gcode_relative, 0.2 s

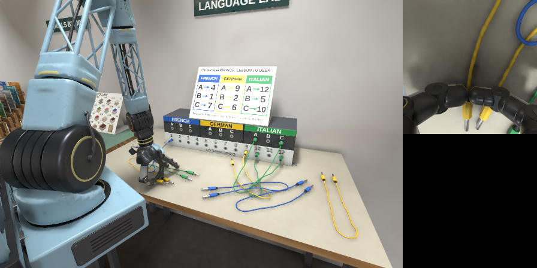R 386 189 7, 8 -11 -99, 95 30 4, 0, tips 0 -14 157, 30 119 162, 0 8 158, -30 120 161. Base. Camera 5 -466 501, 66 66 -36, 70 -72 -2

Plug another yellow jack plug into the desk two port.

G91 G1 X0.3 Y1.9 Z11.4 A0.1 B-0.2 C0.7 S0.0
M100 (thumb) 0.0 -1.2 1.1
M100 (index) 0.0 -3.7 2.4
M100 (middle) 0.0 3.4 3.3
M100 (ring) 0.0 -3.8 2.8
